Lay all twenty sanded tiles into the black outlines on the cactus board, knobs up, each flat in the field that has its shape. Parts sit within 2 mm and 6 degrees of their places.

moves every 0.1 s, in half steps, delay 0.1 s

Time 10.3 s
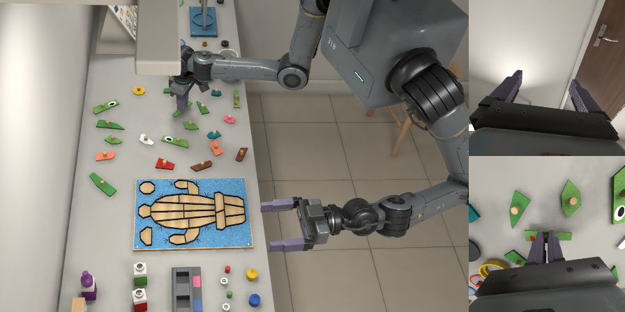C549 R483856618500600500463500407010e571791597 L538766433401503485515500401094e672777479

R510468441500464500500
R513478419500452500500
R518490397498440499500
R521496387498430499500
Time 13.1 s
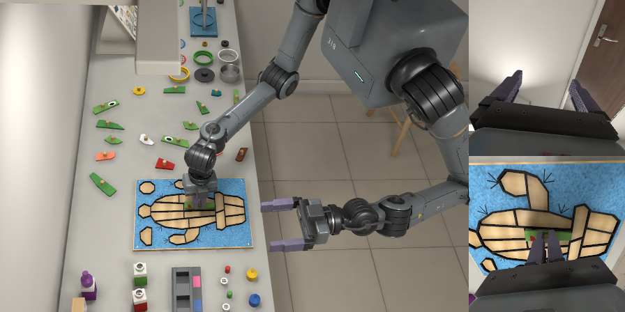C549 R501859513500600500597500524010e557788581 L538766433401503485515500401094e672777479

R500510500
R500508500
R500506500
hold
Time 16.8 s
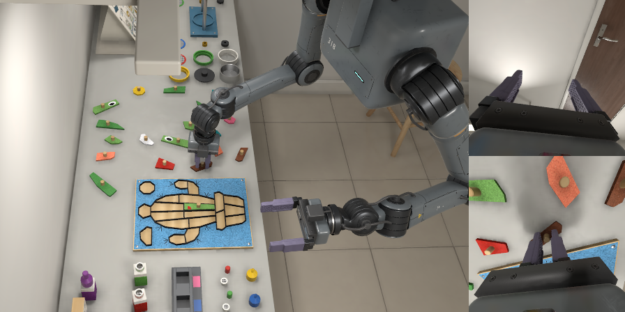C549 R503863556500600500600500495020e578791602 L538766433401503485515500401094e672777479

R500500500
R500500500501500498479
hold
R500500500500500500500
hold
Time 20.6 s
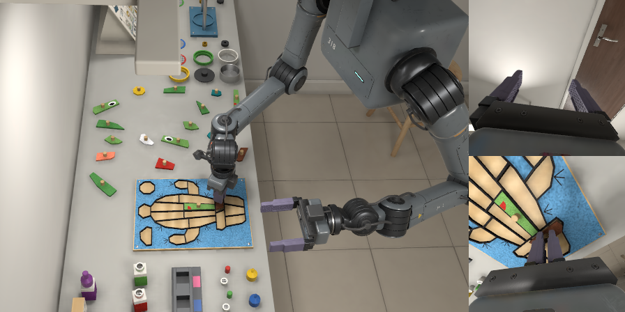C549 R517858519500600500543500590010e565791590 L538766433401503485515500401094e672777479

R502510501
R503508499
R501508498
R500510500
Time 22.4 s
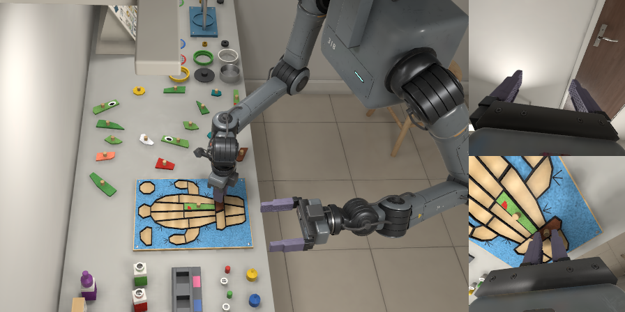C549 R518853520500600500545500589020e570791589 L538765433401503485515500401094e672777479

R522486564502528501500
R531492585500536500500
R534498602500542500500
R537500610500546500500
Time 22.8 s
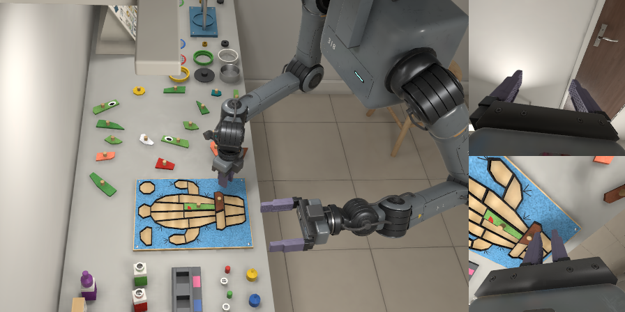C549 R523851536500600500564500577020e585791600 L538766433401503485515500401094e672777479

R537500610500548500500
R537506605500546500500
R536514598500542500500
R528524582503536499500
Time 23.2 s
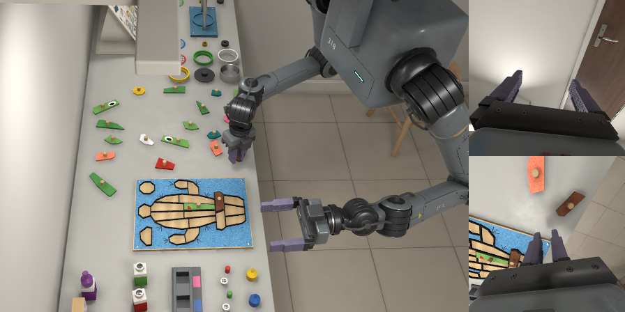C549 R531851557500600499584501554020e599787610 L538766433401503485515500401094e672777479

R520534559503526499500
R510532533500514500500
R503516512
hold
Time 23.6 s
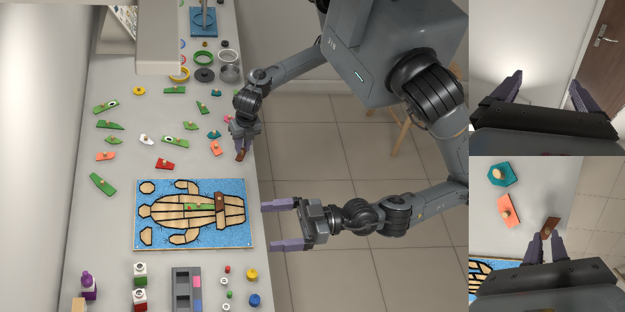C549 R535858571500600500594500535020e604783621 L538766433401503485515500401094e672777479

hold
hold
R500512500
R501524498e488498519
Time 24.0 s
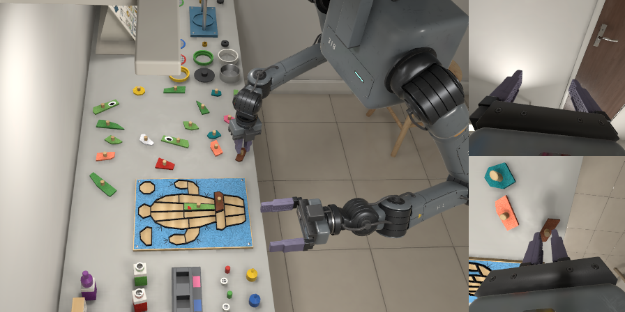C549 R535858570500600500594500535020e603783621 L538766433401503485515500401094e672777479

R500526500
R502520501
R499512502
hold
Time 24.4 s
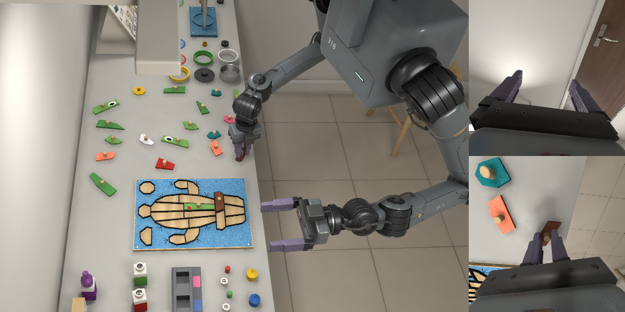C549 R535863571500600500594500535020e601782624 L538766433401503485515500401094e672777479

R501500498
R501500498500500500479
hold
hold
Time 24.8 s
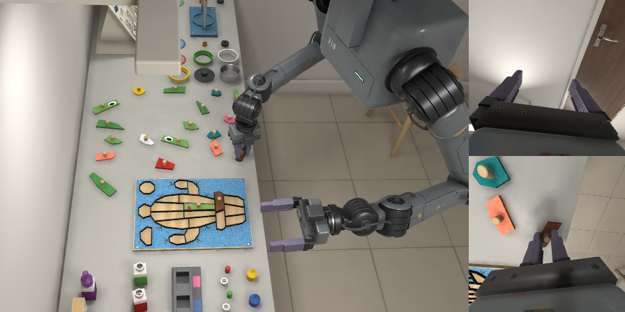C549 R535863570500600500594500535020e601783624 L538766433401503485515500401094e672777479

hold
hold
hold
hold
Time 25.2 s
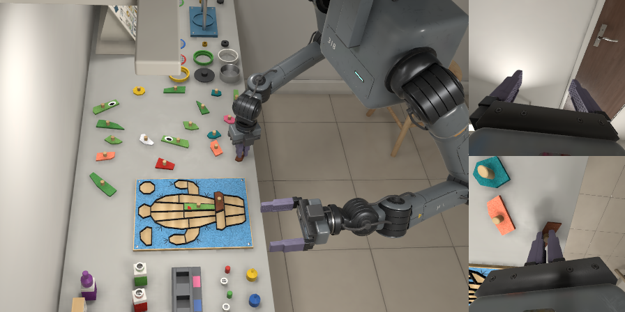C549 R535863570500600500594500535010e601783624 L538766433401503485515500401094e672777479

hold
R500474500
R501450498
R499448487500498500500
R494458473500496500500
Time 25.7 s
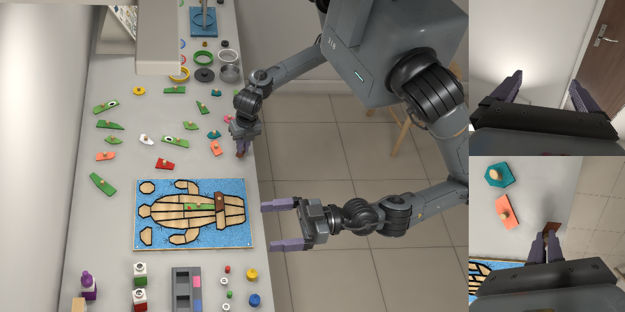C549 R535855569500600500593500536010e606782619 L538766433401503485515500401094e672777479

R485466450500492500500
R481476428500488500500
R478488410500484500500
R476498400500482500500
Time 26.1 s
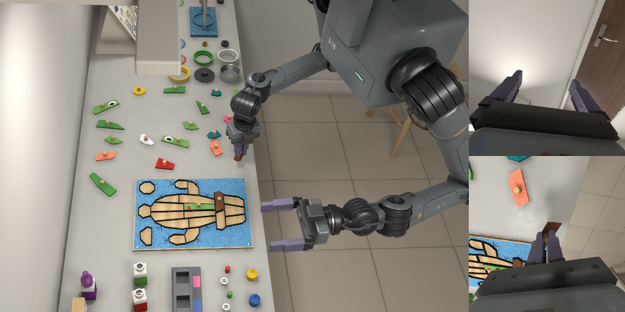C549 R532850555500600500590500544010e598787611 L538766433401503485515500401094e672777479

R475500396500482500500
R474500395500482500500
R475500396500482500500
R475500396500482500500
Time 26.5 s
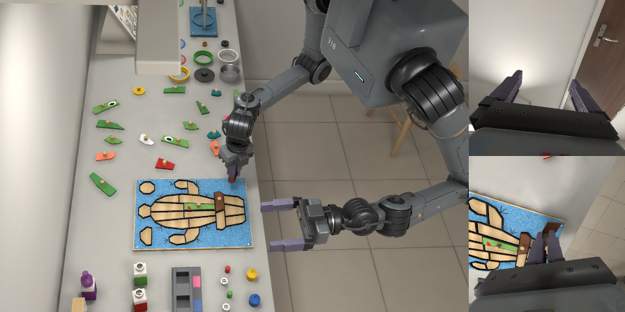C549 R526850532500600501583500556010e582791599 L538766433401503485515500401094e672777479

R475498396498482499500
R475498397498482499500
R479502408500486500500
R481508424500488500500
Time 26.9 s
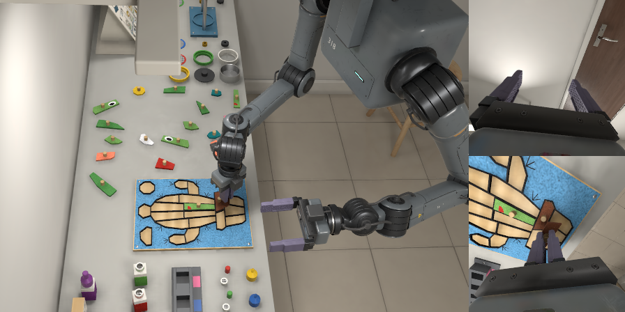C549 R521850510500600501575499566010e567790584 L538766433401503485515500401094e672777479

R487512451497492501500
R495516472497494501500
R500530491
R498538499500500500500
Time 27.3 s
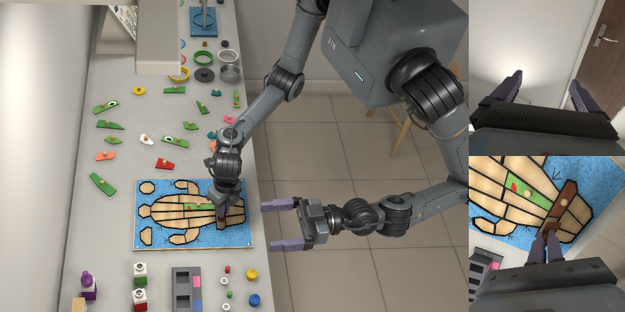C549 R519854502500600500572500570010e561788579 L538766433401503485515500401094e672777479

R499528502
hold
hold
hold
R500504500
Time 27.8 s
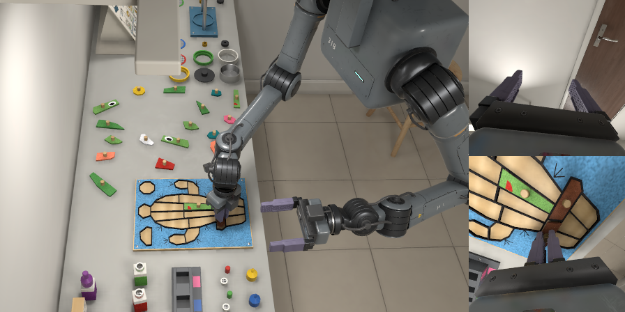C549 R519858502500600500572500570010e559788579 L538766433401503485515500401094e672777479

R501508498
R501508498
R500508500
R500508500
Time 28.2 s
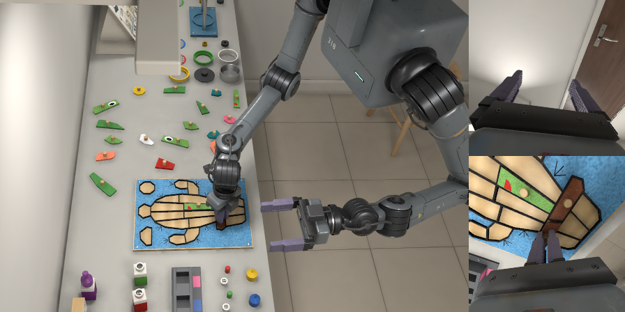C549 R519859502500600500572500570010e559788579 L538766433401503485515500401094e672777479

R500508500
R500506500
hold
hold
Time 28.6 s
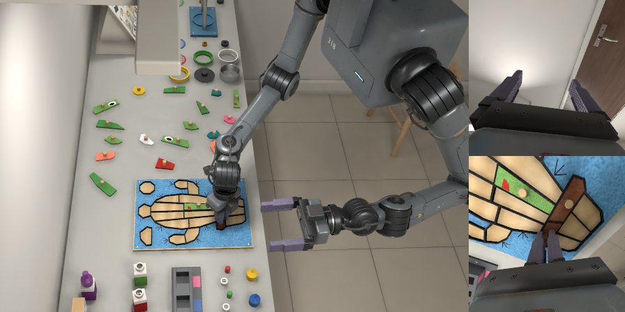C549 R519861502500600500572500570010e558788579 L538766433401503485515500401094e672777479

R500500500500498500510
hold
R500500500500500500500
hold
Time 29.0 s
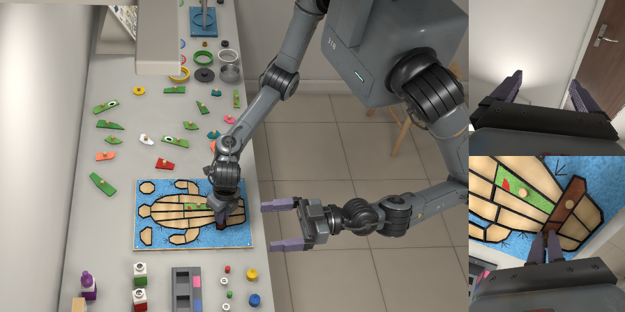C549 R519861502500600500571500570020e558788579 L538766433401503485515500401094e672777479

R500496500
R502476501
R499456502500502500500
R491458511500508500500
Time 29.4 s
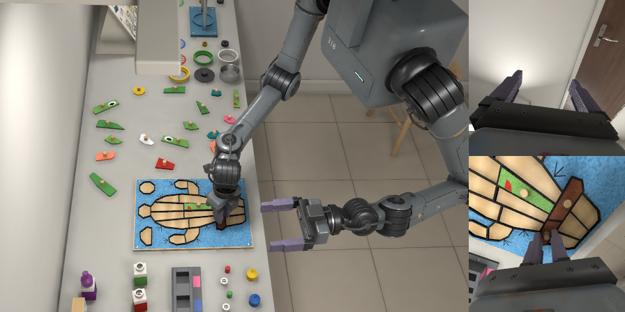C549 R519856502500600500572500570020e560788579 L538766433401503485515500401094e672777479

R479472524500516500500
R461482544500532500500
R444488563500546500500
R431494579501556498500
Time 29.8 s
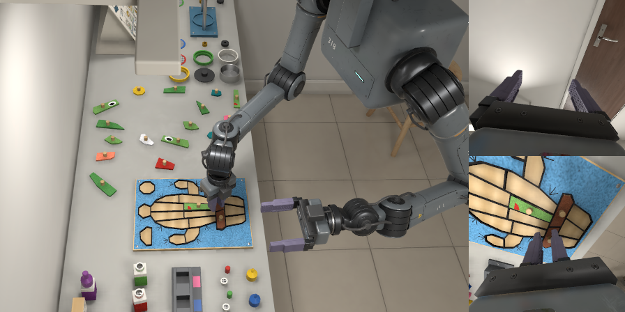C549 R511851511500600500586500551020e563789582 L538766433401503485515500401094e672777479

R421498588500562500500
R419500591502566501500
R418500593502568501500
R419500591500566500500
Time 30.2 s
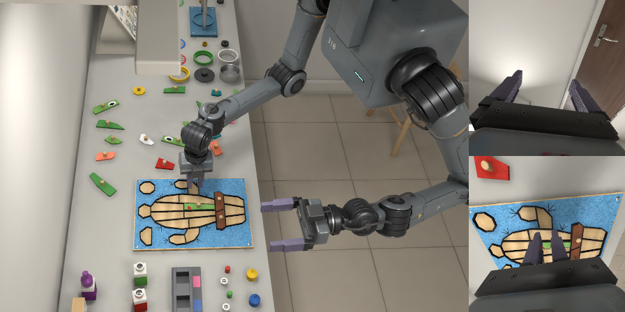C549 R493851531500600500600500504020e563790587 L538766433401503485515500401094e672777479

R419502591500564500500
R423510587502562501500
R432518577502556501500
R449530558501542503500
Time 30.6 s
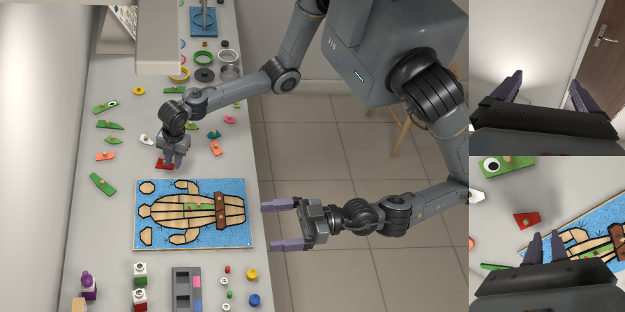C549 R477853550501600500591499459020e557789589 L538766433401503485515500401094e672777479

R466534538501528503500
R483522519500514500500
R496508505500504500500
R501502498
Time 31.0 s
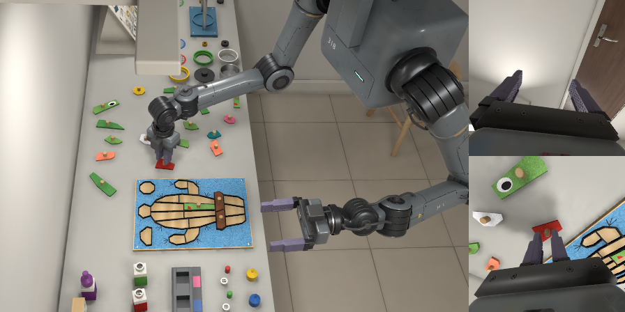C549 R472858555500600500585500447020e554788589 L538766433401503485515500401094e672777479

hold
R500502500
R501512498
R503522499
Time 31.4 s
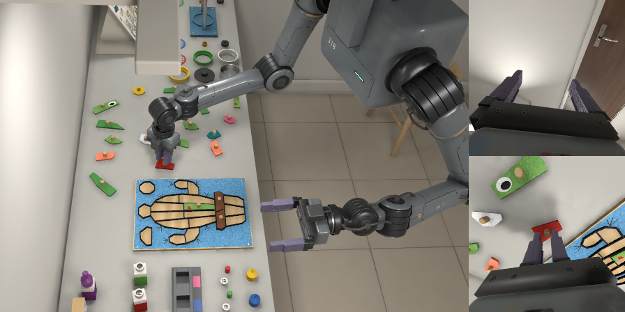C549 R472858555500600500585500447020e554789590 L538766433401503485515500401094e672777479

R503524499
R500520500
hold
R500502500
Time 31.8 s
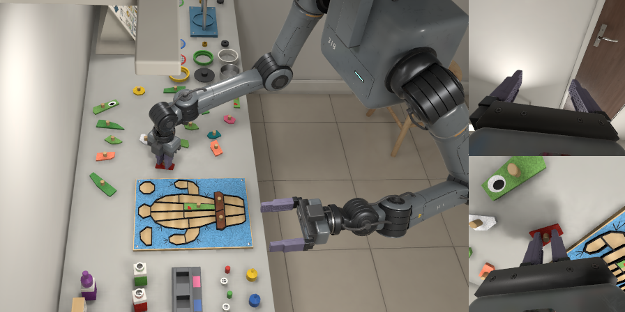C549 R472863555500600500585500447020e553788590 L538766433401503485515500401094e672777479

R500500500500500500479
hold
hold
hold
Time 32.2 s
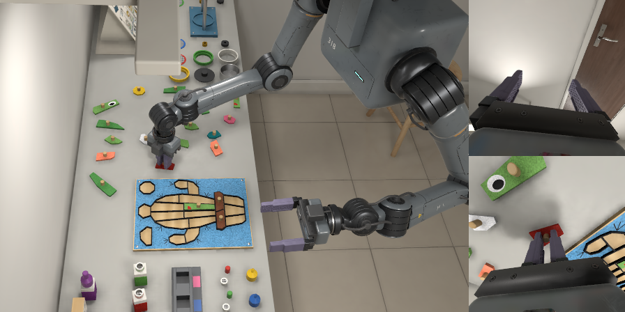C549 R472863555500600500585500447011e553788590 L538766433401503485515500401094e672777479

hold
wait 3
R500476500
R503452499
R510448491500498500500
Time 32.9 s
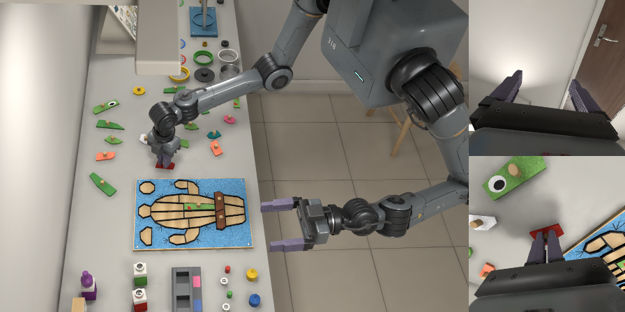C549 R472861555500600500585500447010e554788590 L538766433401503485515500401094e672777479

R523458482500496500500
R542468468500494500500
R558476456500492500500
R573488442501490498500
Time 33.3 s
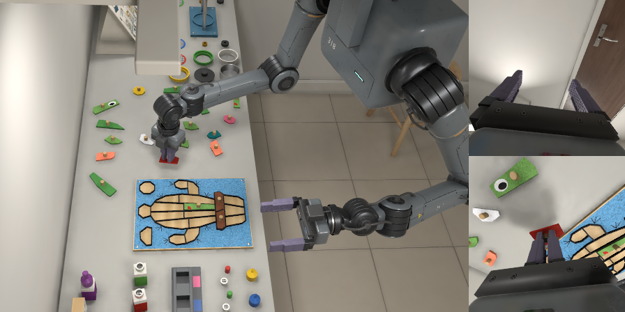C549 R479851550499600500587500450010e562790590 L538766433401503485515500401094e672777479

R582498435501488498500
R586500433500486500500
R586500433498488499500
R586502433498488499500
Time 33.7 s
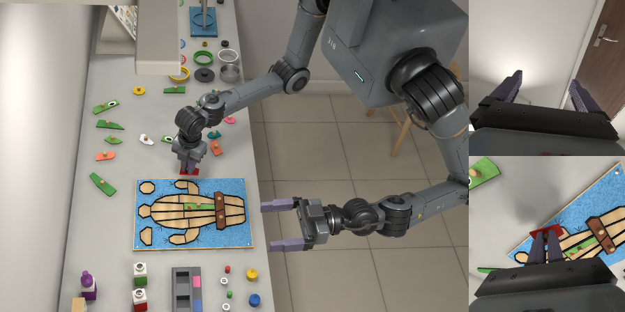C549 R497850536500600501591501458010e569791591 L538766433401503485515500401094e672777479

R586502433500488500500
R585500434500488500500
R582500435499488497500
R573504442499488497500
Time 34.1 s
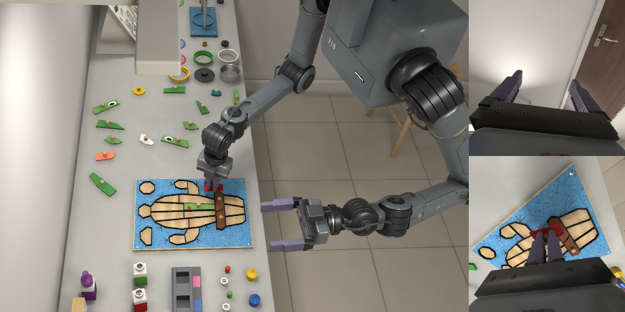C549 R516850521499600500594501467010e572791592 L538766433401503485515500401094e672777479

R560508452500490500500
R540510467500494500500
R523516482
R510530491498498499500
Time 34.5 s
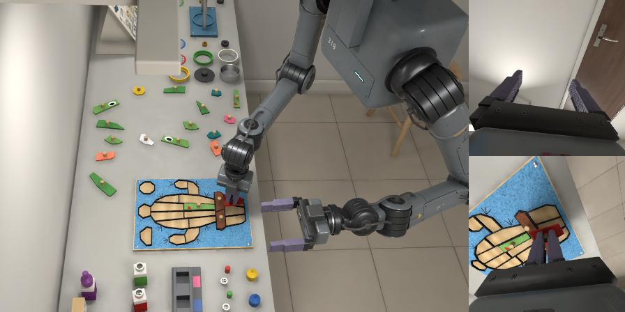C549 R527851512500600501596500472010e572791591 L538766433401503485515500401094e672777479

R503538499
R499526502
hold
hold
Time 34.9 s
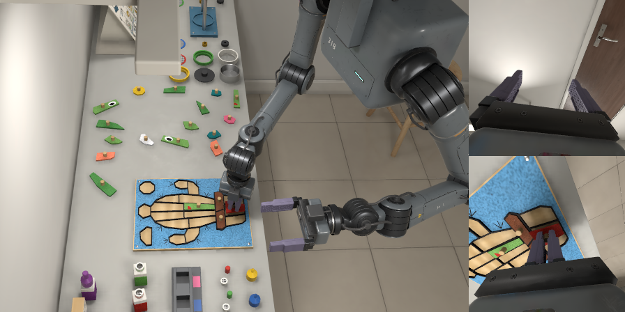C549 R528858511500600500596500473010e572791590 L538766433401503485515500401094e672777479

R500504500
R499510502
R499512502
R500510500
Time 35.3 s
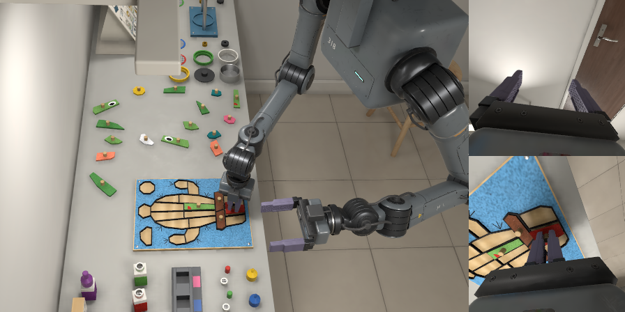C549 R528859512500600500596500473010e571791590 L538766433401503485515500401094e672777479

R500508500
R500508500
hold
R500502500
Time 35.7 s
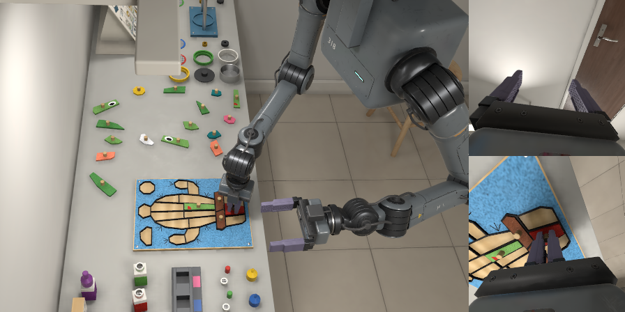C549 R528861512500600500596500473010e571791590 L538766433401503485515500401094e672777479

hold
hold
R500500500500500500510
hold
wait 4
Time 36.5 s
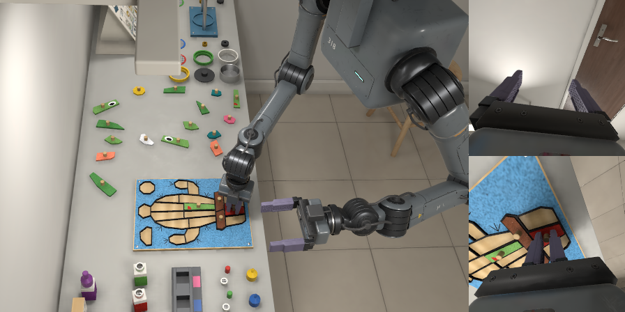C549 R528861512500600500596500473020e571791590 L538766433401503485515500401094e672777479

R500488500
R500464500
R497454507500504500500
R492464518500510500500
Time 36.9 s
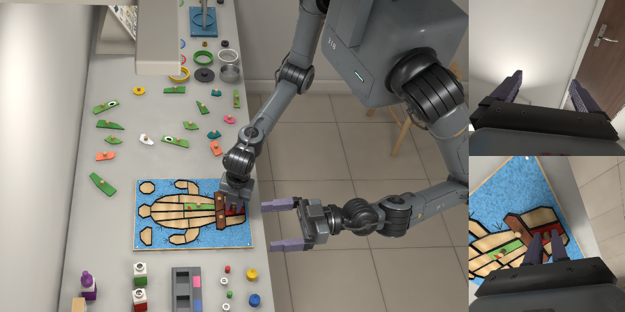C549 R528856512500600500596500473020e572791591 L538766433401503485515500401094e672777479

R484478541500522500500
R477486564500536500500
R468490584502550501500
R460496598502558501500
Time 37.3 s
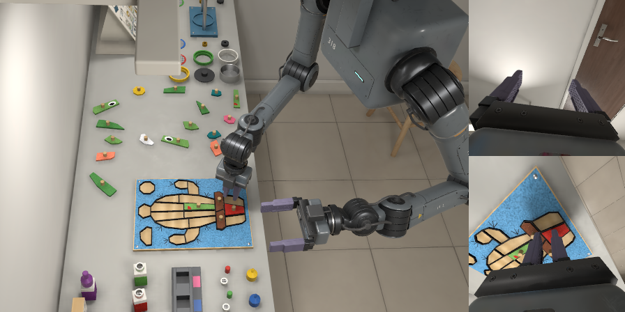C549 R524851522500600500588500453020e577791598 L538766433401503485515500401094e672777479

R457500605500562500500
R458500608500562500500
R458500606500562500500
R458500606500564500500
